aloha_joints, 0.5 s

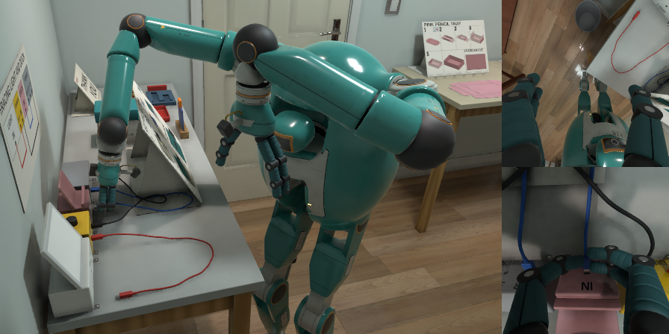R joints 100 75 -122 103 81 -47 -8, 460 -387 33, 16 -14 -98, 50 86 -4, 5, tips 0 -11 129, 12 10 130, -12 13 131. L joints 99 49 -53 98 -77 110 -16, 426 105 335, 0 0 -100, 0 -100 0, 126, tips 0 75 145, 12 -74 147, -12 -74 147. Torso joints 481. Base. Camera 963 552 757, -66 -55 -51, -66 75 4
[1.729, 0.862, -0.930, 1.712, -1.346, 1.926, -0.282, 1.00, 0.000, 0.075, 0.145, 0.012, -0.074, 0.147, -0.012, -0.074, 0.147, 1.737, 1.308, -2.134, 1.803, 1.415, -0.815, -0.137, 0.04, 0.000, -0.011, 0.129, 0.012, 0.010, 0.130, -0.012, 0.013, 0.131, 0.481, 0.000, 0.000, 0.000]

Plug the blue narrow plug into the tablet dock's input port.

[1.728, 0.861, -0.930, 1.712, -1.346, 1.925, -0.282, 1.00, 0.000, 0.075, 0.145, 0.012, -0.074, 0.147, -0.012, -0.074, 0.147, 1.723, 1.302, -2.131, 1.810, 1.318, -0.805, -0.060, 0.00, 0.000, -0.002, 0.124, 0.012, 0.004, 0.126, -0.012, 0.003, 0.126, 0.482, 0.000, 0.000, 0.000]
